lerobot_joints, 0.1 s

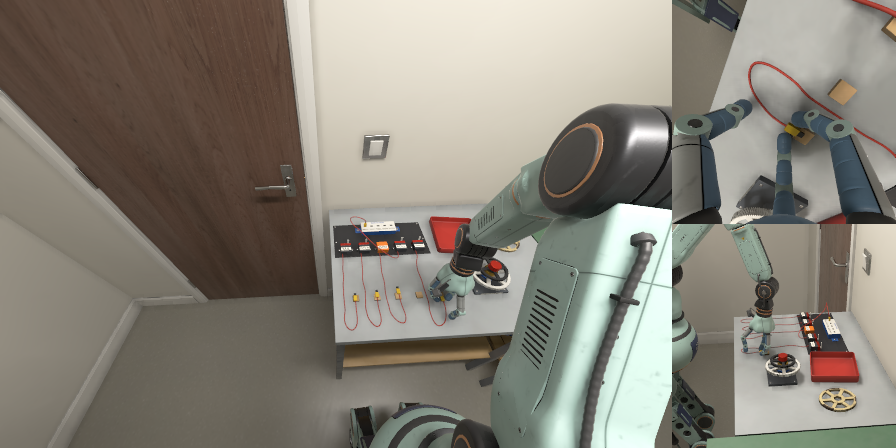R joints 21 28 123 -1 31 -21, 324 -147 18, -15 0 -99, 99 2 -15, 41, tips 0 -49 147, 16 9 147, -16 10 147. Torso joints 287. Base. Camera 51 205 688, 67 -4 -74, -6 -100 0
{"j1.pos": 21.0, "j2.pos": 27.8, "j3.pos": 123.0, "j4.pos": -1.2, "j5.pos": 30.7, "j6.pos": -21.2, "grip.pos": 29, "thumb_x.pos": 0.0, "thumb_y.pos": -48.6, "thumb_z.pos": 146.8, "index_x.pos": 16.3, "index_y.pos": 9.2, "index_z.pos": 147.0, "middle_x.pos": -16.2, "middle_y.pos": 9.7, "middle_z.pos": 146.8, "t1.pos": 287.4, "forward.pos": 0.0, "left.pos": 0.0, "turn_left.pos": 0.0}

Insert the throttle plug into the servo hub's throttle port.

{"j1.pos": 21.0, "j2.pos": 27.9, "j3.pos": 122.9, "j4.pos": -1.2, "j5.pos": 30.8, "j6.pos": -21.2, "grip.pos": 25, "thumb_x.pos": 0.0, "thumb_y.pos": -48.7, "thumb_z.pos": 146.8, "index_x.pos": 10.3, "index_y.pos": 6.2, "index_z.pos": 147.0, "middle_x.pos": -10.2, "middle_y.pos": 5.7, "middle_z.pos": 146.8, "t1.pos": 287.4, "forward.pos": -0.2, "left.pos": 0.1, "turn_left.pos": 0.0}
